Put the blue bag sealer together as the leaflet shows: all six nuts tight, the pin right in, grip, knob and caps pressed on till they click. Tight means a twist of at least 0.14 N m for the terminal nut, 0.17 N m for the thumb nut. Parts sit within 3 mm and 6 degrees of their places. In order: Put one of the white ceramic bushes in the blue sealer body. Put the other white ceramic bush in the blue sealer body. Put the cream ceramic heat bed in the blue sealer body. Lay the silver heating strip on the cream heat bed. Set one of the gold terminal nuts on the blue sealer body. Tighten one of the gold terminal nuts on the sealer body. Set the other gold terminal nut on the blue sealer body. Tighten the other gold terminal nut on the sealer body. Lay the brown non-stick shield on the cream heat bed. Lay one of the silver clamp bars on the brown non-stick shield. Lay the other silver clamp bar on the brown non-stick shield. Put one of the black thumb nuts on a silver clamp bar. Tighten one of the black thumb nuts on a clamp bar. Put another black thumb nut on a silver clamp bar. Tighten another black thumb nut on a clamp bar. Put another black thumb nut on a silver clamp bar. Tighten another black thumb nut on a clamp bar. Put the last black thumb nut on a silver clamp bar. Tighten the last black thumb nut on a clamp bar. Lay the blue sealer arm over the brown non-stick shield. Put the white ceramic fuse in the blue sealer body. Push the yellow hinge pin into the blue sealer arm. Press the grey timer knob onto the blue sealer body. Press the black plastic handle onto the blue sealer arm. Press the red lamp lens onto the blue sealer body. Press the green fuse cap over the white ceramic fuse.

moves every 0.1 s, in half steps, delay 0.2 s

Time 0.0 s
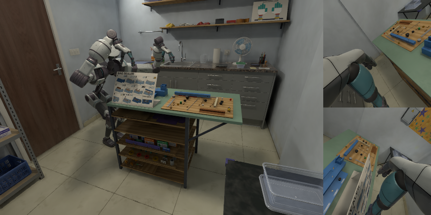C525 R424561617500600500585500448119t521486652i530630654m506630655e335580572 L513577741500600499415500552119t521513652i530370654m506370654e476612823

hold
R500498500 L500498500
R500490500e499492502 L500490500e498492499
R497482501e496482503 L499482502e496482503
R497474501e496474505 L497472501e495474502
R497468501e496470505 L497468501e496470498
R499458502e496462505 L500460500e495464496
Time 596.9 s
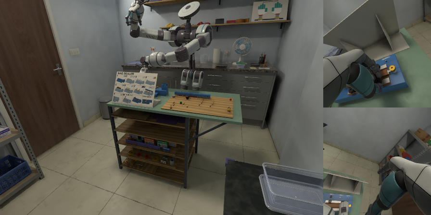C525 R440480680500600500438500422119t521486652i530630654m506630655e421494787 L445624677500600500512500599016t522461653i533424654m509424654e546550649

L503500499502594501500t500489497i499507498e568458438
L502500496502600501500
L502500496503600499500e568456449
L502500496504592500500
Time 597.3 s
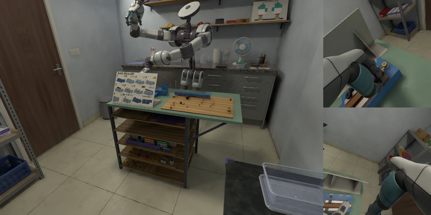C525 R440480680500600500438500422119t521486652i530630654m506630655e421494787 L446624677501600499568501574015t522460653i533424654m509424654e556542638

L500500496504580502500e539458470
L500502496504568502500
L500502496503560499500
L502502496503552499500
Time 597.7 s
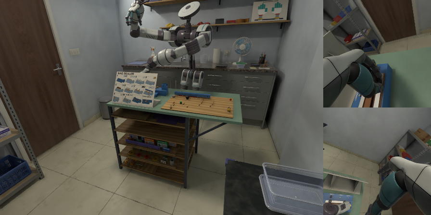C525 R440480680500600500438500422119t521486652i530630654m506630655e421494788 L446624677501600499598500518015t522460653i534424654m509424654e566533630

L501502498504544502500e494460499
L501502498504528502500
L501502498502512501500
L501502498
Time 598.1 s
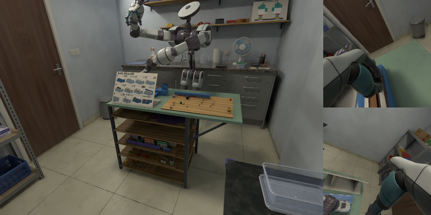C525 R440480680500600500438500422119t521486652i530630654m506630655e421494787 L446624677500600499598500483015t522460653i534425654m509425654e567524629

hold
hold
Le510524498
Le520550496
Le524566496
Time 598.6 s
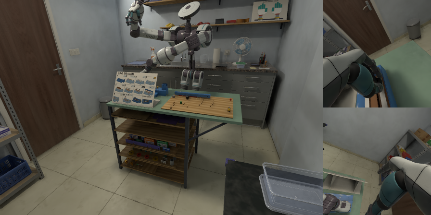C525 R440480680500600500438500422119t521486652i530630654m506630655e421494787 L446624677500600500598500480015t522460653i534424654m509424654e566523629

Le525568499
Le523570503
Le522570506
Le521570508
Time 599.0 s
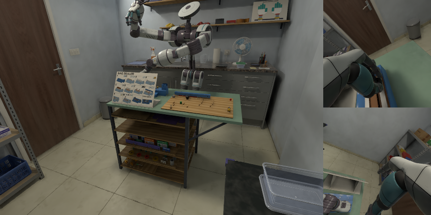C525 R440480680500600500438500422119t521486652i530630654m506630655e421494787 L446624677500600500598500480015t522460653i534425654m509424654e571535628

L500502500e519568511
Le517570515
Le515564519
hold
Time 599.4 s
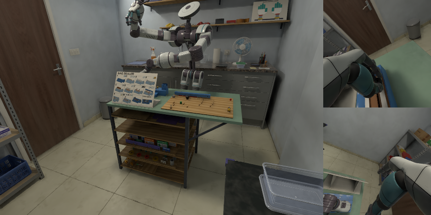C525 R440480680500600500438500422119t521486652i530630654m506630655e421494787 L446624677500600500598500480015t522460653i534425654m509425654e576549630

L501502498e504516506
Le501508503
hold
hold
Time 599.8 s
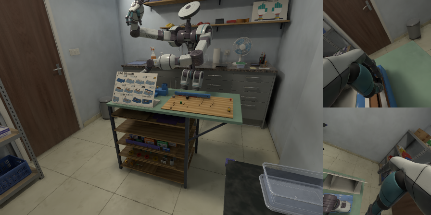C525 R440480680500600500438500422119t521486652i530630654m506630655e422494788 L446624677500600500598500480015t522460653i534425654m509425654e578557632

L500500500500482500500t500490497i499506498
L498498499500460500500t500496499i500503499m500503499
L498498499500440500500t501500500i500499500m499500500
L499496502500426500500t500501500m500499500
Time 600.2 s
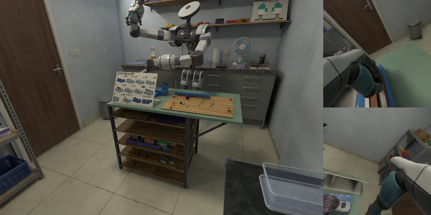C525 R440480680500600500438500422119t521486652i530630654m506630655e421494788 L446624677500600500599500485015t522460653i534425654m509424654e578558633

L499498502498410499500e469544536
L500500504496398498500t500501500i500499500m500499500
L499502506496392498500t500502500i500498500m500498500e432546562
L499502506496392500500i499498500
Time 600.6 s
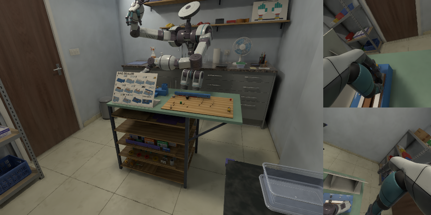C525 R440480680500600500438500422119t521486652i530630654m506630655e421494788 L446624677501600501593499537018t522461653i534423655m509423655e576567638

L498502504496402498500e422534573
L498504504496418498500i500499500m500498500
L499502502495450497500
hold
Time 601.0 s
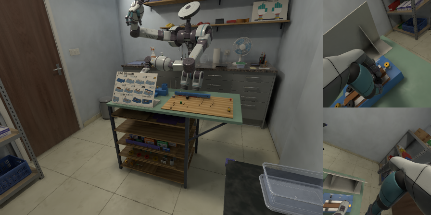C525 R440480680500600500438500422119t521486652i530630654m506630655e421494787 L446624677499600502541498591022t522463653i533420655m509421655e562577652

Lt500501500
hold
hold
hold
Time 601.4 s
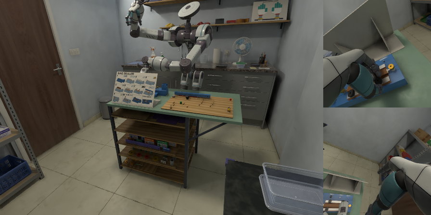C525 R440480680500600500438500422119t521486652i530630654m506630655e421494787 L446624677500600500520500598023t522463653i534420655m509419655e556579657

hold
Lt500499500i500502500m500502500
Lt500496500i500505500m500505500
Li500505500m500505500
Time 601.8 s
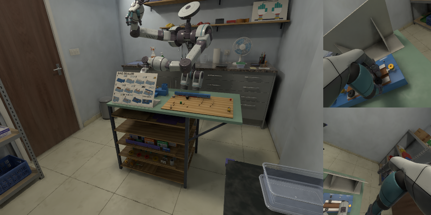C525 R440480680500600500438500422119t521486652i530630654m506630655e421494787 L446624677500600500520500598024t522464653i534420655m509419655e556579657

Li500501500m500505500
Lt500501500i500502499m500501499
Lt500495499i499504499m500503499
Lt501490497i499507498m500505497
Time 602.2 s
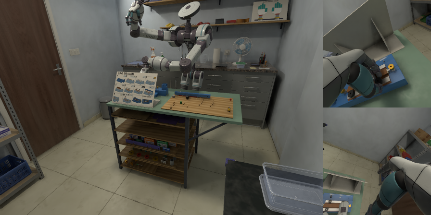C525 R440480680500600500438500422119t521486652i530630654m506630655e421494787 L446624677500600500520500598018t522462653i534423655m509424655e556579657

L499500502t501487496i499508497m500506497
L499500502500502500500i499508498
L497500501500516500500t501493499i499506499m500504499
L496500500500532500500t501492498i498507498m499505498
L497500501503554499500i499506498e538478454
L500500500503574499500t502489497
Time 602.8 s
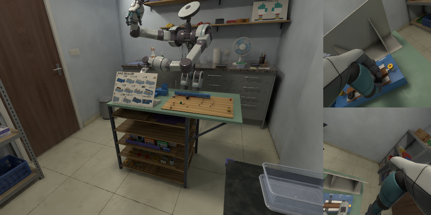C525 R440480680500600500438500422119t521486652i530630654m506630655e421494787 L446624677500600499528500596015t521460653i534424655m509425654e557578656

L500498500502590501500t502492498i499505499m500504499e568464433
L500498500504598502500t502490498
L500498500504596502500t502489497i499506498m500505498e561458443
L498500499504588502500t502487497i499507498m500506498
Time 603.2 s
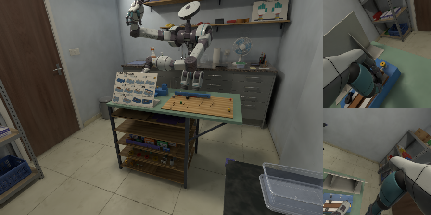C525 R440480680500600500438500422119t521486652i530630654m506630655e421494787 L446624677502600499575500566015t521460653i534424655m508425654e567572645

L497500501504578502500
L497498501504570500500e519460471
L497500501504564500500t502487496
L497500501504562500500
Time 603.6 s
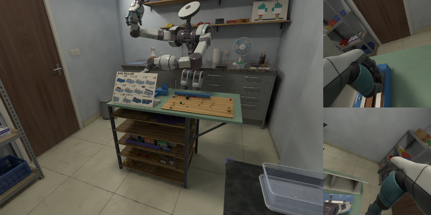C525 R440480680500600500438500422119t521486652i530630654m506630655e421494787 L446624677501600498600499509015t521460653i534425655m508425654e576564635

L499500502504560500500
L499500502504560500500
L499500502503562499500
L499500502502566501500
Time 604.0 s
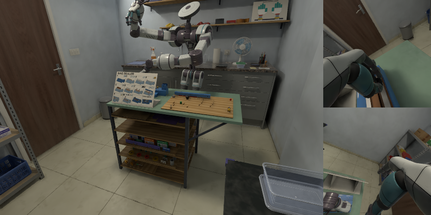C525 R440480680500600500438500422119t521486652i530630654m506630655e421494787 L446624677501600499593499464015t521460653i534425655m508426654e576556632

L499500502503568499500
L499500502501570498500
L499500502501574498500
L499500502501576498500e425494543
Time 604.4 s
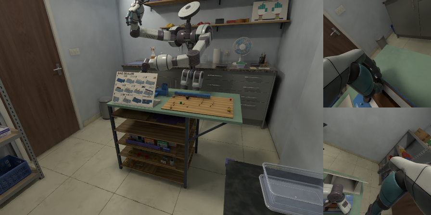C525 R440480680500600500438500422119t521486652i530630654m506630655e421494787 L445624677500600500566500425015t522461653i534425655m508426654e570557635

L499500502499580497500
L499500502499584497500
L500500500500588496500e400474567
L498498499498590495500
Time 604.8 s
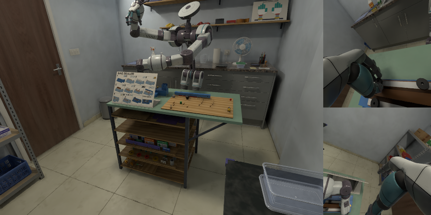C525 R440480680500600500438500422119t521486652i530630654m506630655e422494788 L445624676499600500514500401015t522460653i534425655m508426654e557556643

L497498501497592496500
L499498502497590496500
L500498500497584496500e426468573
L500500500495570496500
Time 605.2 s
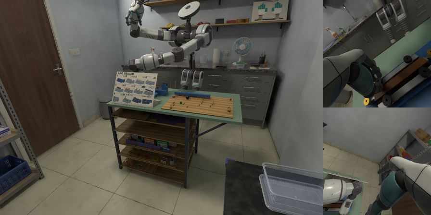C525 R440480680500600500438500422119t521486652i530630654m506630655e421494787 L445624677499600502450501413014t523460653i534424655m508426654e537551658

L498498499495542497500t499488496m500504498
hold
L501500498
hold
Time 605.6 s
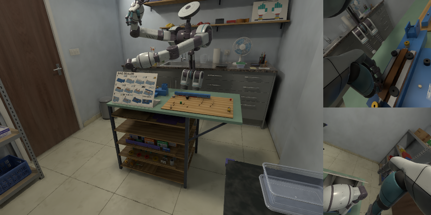C525 R440480680500600500438500422119t521486652i530630654m506630655e421494787 L445624677500600501420500440014t523459652i534423655m508426654e527547669

L501500498498496499500t499492498i499506498m500503498
L501498498498480499500t500498500i500502500m500501500
L501496498498462499500t501500500i500499500m500500501
L501496498500440500500t501500500m500499500e539512457
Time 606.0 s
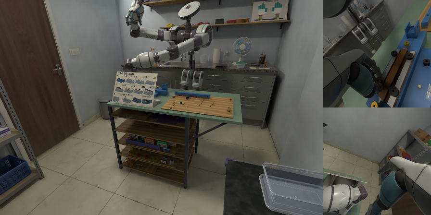C525 R440480680500600500438500422119t521486652i530630654m506630655e421494787 L445624677500600500421500438015t522459652i534423655m508425654e526547669

L501496498500422500500t501501499i500499499
L504498497502408501500t501501500i500499500e584528419
L504502500501398503500t500503500i500497500m500497500
L504502500501394503500m500496500e614534413
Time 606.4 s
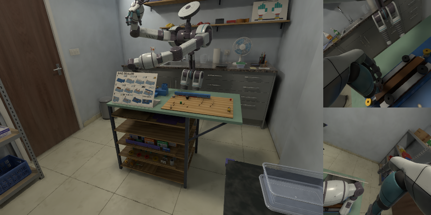C525 R440480680500600500438500422119t521486652i530630654m506630655e421494788 L444623677501600499459499409017t522460652i534422655m509424655e534549661

L504498502503396504500m500497500
L504498502503402504500m500498500e605518436
L504500502503410504500i499500500
L502500501502418505500t499501501e574496454
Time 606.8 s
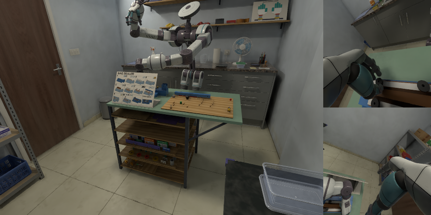C525 R440480680500600500438500422119t521486652i530630654m506630655e421494788 L445623677502600499533498406023t522463652i535419655m509420655e556555644

L502502501500426504500
L501500503501430503500e549508477
L501500503501432503500i500501500e545540495
L502504501499432502500
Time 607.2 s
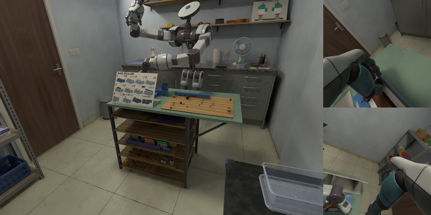C525 R440480680500600500438500422119t521486652i530630654m506630655e421494788 L445623677502600500580498440025t521464653i534419655m509419655e571554634

L501500498496430503500
L500498500496428503500
L501502503499424502500
L500502500497418501500
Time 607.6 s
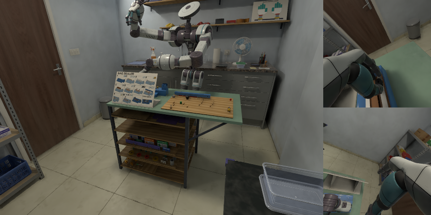C525 R440480680500600500438500422119t521486652i530630654m506630655e421494787 L445623677501600501599499487024t521464653i534419655m509419655e577560633

L500504500496410500500
L499502502496406500500
L498502504496412500500e445540553
L499502502494430499500
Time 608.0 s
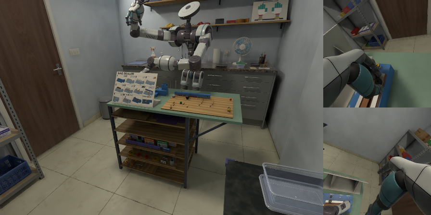C525 R440480680500600500438500422119t521486652i530630654m506630655e421494787 L446624677501600502588498547024t521464653i534420655m509419655e575570639

L498502499494462499500
L500502500496486498500
hold
hold
